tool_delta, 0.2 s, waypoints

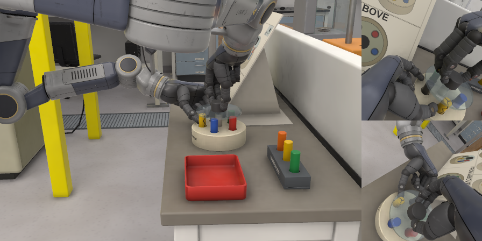R 78 240 785, 2 100 0, -28 1 96, 27, tips 15 26 124, 24 69 126, 6 67 125, -10 43 56, -22 42 51. L 58 289 826, 43 52 -74, -88 5 -48, 31, tips 21 -16 124, 18 -80 126, 6 -44 72, -9 -41 65, -21 -40 58. Base. Camera 332, -1 34 94, 100 3 0

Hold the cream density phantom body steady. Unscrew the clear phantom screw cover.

R503501501500502448485t502512497i499490497m500495498r500500500l500500501 L492502505498498499506t494504500i497497500m500500499r500500499l500500500 B500500500
